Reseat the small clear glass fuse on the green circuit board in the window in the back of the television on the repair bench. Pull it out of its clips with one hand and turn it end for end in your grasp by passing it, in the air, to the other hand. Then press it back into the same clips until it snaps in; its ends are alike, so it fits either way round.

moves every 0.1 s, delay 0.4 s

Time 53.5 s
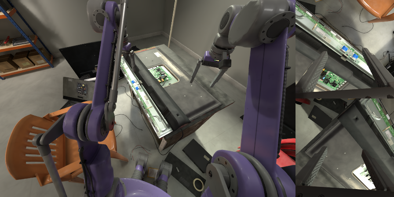C552 R561587340500600500405500532080e545563251 L467593376500600500405500532080e459565283

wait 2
R500501500e500496497 L500501500e500496498
Re499492494 Le500492495
Re499488492 Le500488493
Re499486492 Le500486493
Re499483491 Le500484492
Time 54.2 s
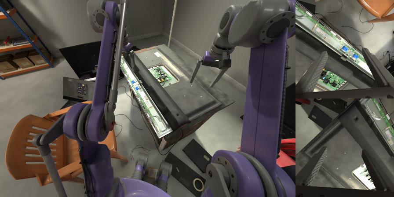C552 R561587340500600500405500532080e545563250 L467593376500600500405500532080e459565282

Re498481490 Le500482491
Re498480490 Le500480491
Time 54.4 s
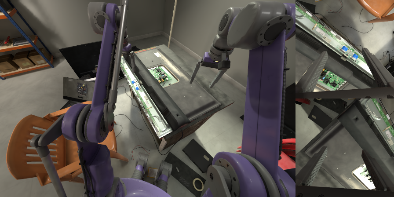C552 R561589340500600500405500532080e545562249 L467595376500600500405500532080e459564281

Re498478490 Le500479491
Re499477490 L500501500e500477492
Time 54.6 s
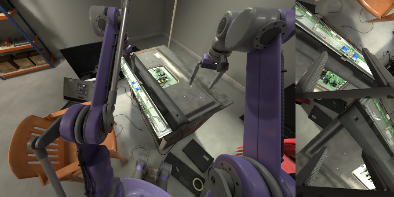C552 R561591341500600500405500532080e544561248 L467598376500600500405500532080e459563280

R500501500e499476491 Le500476492
Re499476492 Le500476493
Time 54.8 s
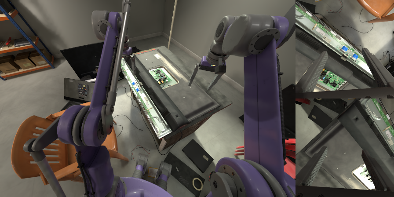C552 R561594341500600500405500532080e544560246 L467601377500600500405500532080e459562279

Re499476493 Le500476495
Re499476494 Le500476495
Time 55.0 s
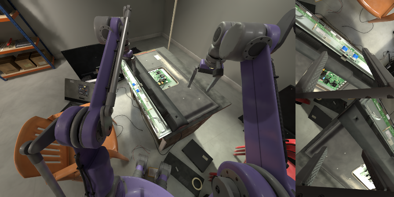C552 R562598342500600500405500532080e544559244 L467605377500600500405500532080e459561277

Re499476495 Le500476496
Re500476496 Le500476497
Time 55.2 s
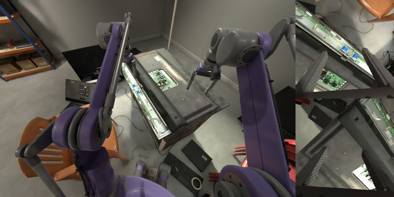C552 R562603342500600500405500532080e544558243 L467609378500600500405500532080e459560276

Re500476496 Le500476498
Re500476497 Le500476499
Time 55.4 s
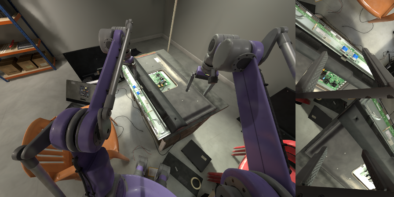C552 R562607342500600500405500532080e544558242 L467613378500600500405500532080e459560275

Re500476498 Le501475499
Re500475499 Le501475500
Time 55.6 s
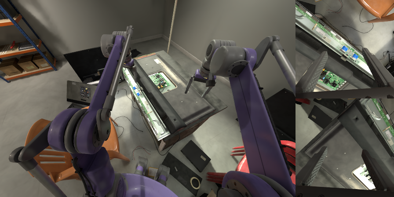C552 R562612342500600500405500532080e544557241 L468618378500600500405500532080e459559275

Re500474500 Le501474501
R500500500e501474501 Le501474503
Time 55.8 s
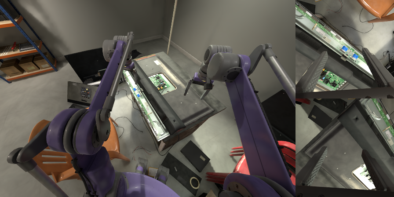C552 R562616342500600500405500532080e544556240 L468623378500600500405500532080e459558274

Re501474502 L500500500e501474504
R500500500e501479502 Le501478504
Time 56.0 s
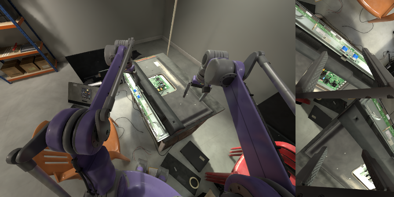C552 R562621342500600500405500532080e544556240 L468627378500600500405500532080e459558275

Re501484503 Le501483504
Re501488503 L500500500e501488504
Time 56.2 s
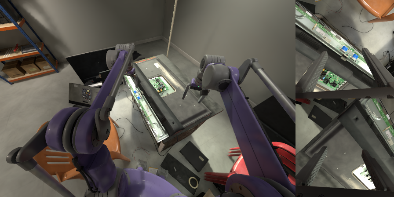C552 R562626343500600500405500532080e544555240 L468632378500600500405500532080e460557275

R500498499 Le501491503
R500498500 L500498500
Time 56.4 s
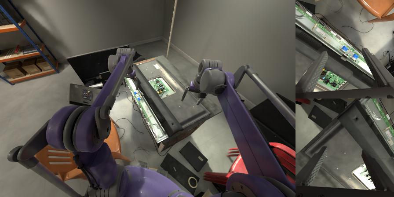C552 R562630343500600500405500532080e544555241 L468637378500600500405500532080e460557276

Re500496501 Le500496501
hold
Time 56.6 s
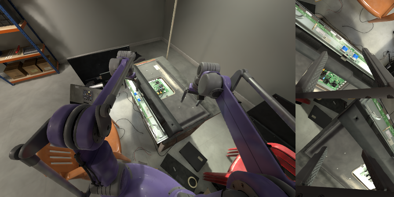C552 R562633343500600500405500532080e544554241 L468639378500600500405500532080e460556276

hold
hold
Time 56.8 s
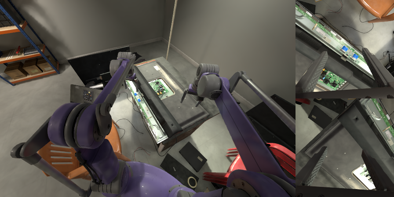C552 R562634343500600500405500532080e544554241 L468640378500600500405500532080e460556277

hold
L501499501500500500460
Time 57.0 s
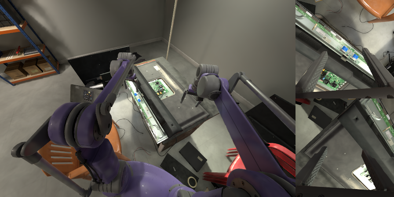C552 R562634343500600500405500532080e545554242 L468640379500600500405500532080e461556278

L507501506500502499460
L516504513501505499460
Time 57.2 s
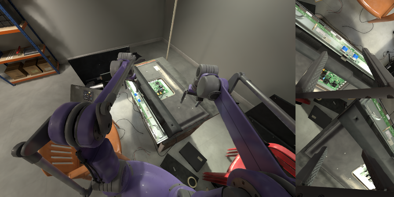C552 R562635343500600500405500532080e544554242 L468641378500600500405500532080e460556277

L530509522502508498460
L541513530502511497500
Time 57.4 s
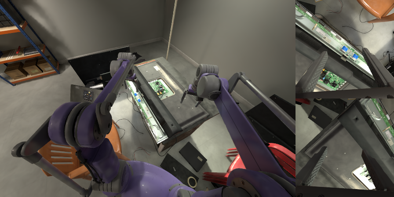C552 R562634343500600500405500532080e545554242 L468641379500600500405500532080e461556278

L549516536503513496500
L552518539503514495500
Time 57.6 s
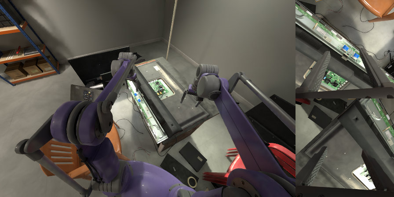C552 R562634343500600500405500532080e545554242 L471642381501600500406501535053e461557280

L553520539503515496500
L553522539504515496500
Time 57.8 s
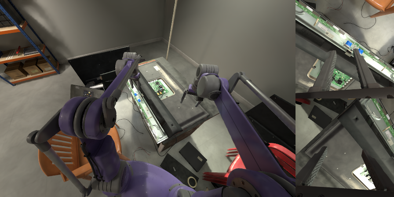C552 R562634343500600500405500532080e545554242 L479644387503600501409502542028e463559286

L553523538505515496500
L552524538505515496500
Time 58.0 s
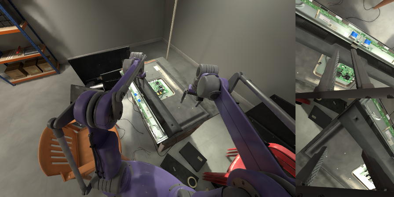C552 R562634343500600500405500532080e545554242 L490648395506600503414504551028e466563294

L551527537505515496500
L549530536505514496500
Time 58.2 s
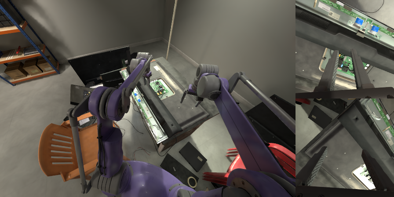C552 R562634343500600500405500532080e545554242 L502653403509599504421505561028e470569302

L547533534505514496500
L543536530505514496500
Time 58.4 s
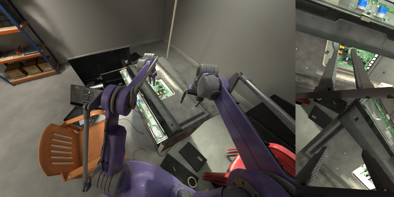C552 R562634343500600500405500532080e545554242 L513658411512599506428504569028e475576310

L535537524505512497500
L525535518504510498500
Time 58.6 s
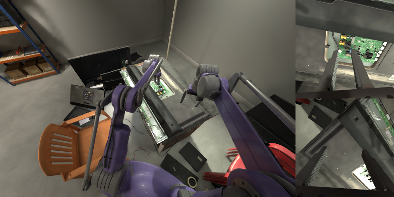C552 R562634343500600500405500532080e544554242 L523665419516598508436504577028e479585317

L516526511503507498500
L508518505502504499500
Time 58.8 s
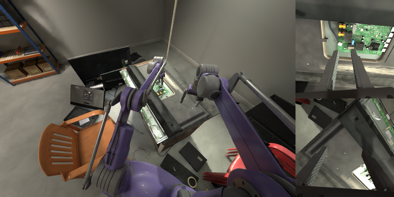C552 R562634343500600500405500532080e544554242 L533672425519598509445503583028e484596323

L503509502502502499500
hold
